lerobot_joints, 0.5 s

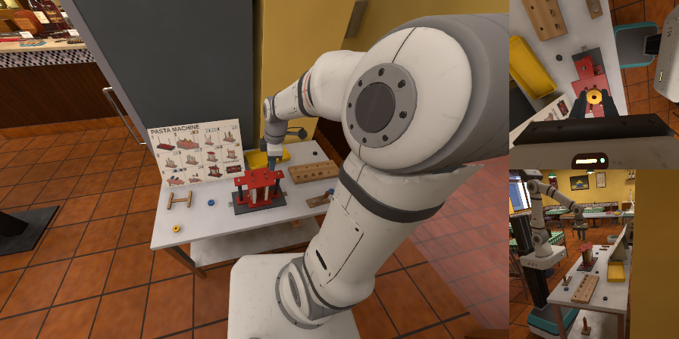R joints -10 3 122 0 55 -79, 439 66 256, 0 0 -100, -100 2 0, 27. Torso joints 532. Base. Camera 2 147 721, 66 -3 -75, -4 -100 0
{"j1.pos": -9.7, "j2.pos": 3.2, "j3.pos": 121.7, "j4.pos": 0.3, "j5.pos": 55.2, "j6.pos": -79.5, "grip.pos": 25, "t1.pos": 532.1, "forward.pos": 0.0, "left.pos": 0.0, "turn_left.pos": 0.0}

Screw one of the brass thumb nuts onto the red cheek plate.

{"j1.pos": -3.6, "j2.pos": 5.9, "j3.pos": 119.4, "j4.pos": 0.2, "j5.pos": 54.8, "j6.pos": -85.9, "grip.pos": 18, "t1.pos": 532.2, "forward.pos": -0.1, "left.pos": 0.0, "turn_left.pos": 0.0}
